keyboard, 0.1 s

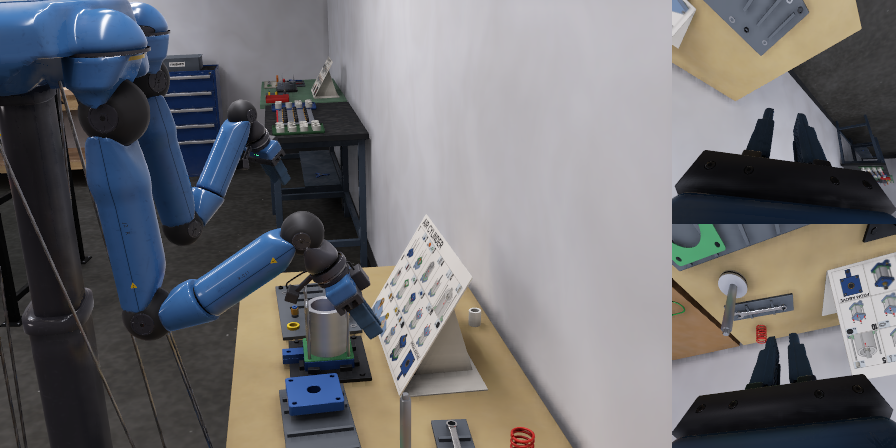R 46 600 1178, 53 85 6, -6 -4 100, 16. L -170 507 1899, 35 85 38, -74 0 67, 28. Base. Camera 843, -1 32 95, 100 3 0

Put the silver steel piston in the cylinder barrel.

R> d2 f6 s21 e3 z28
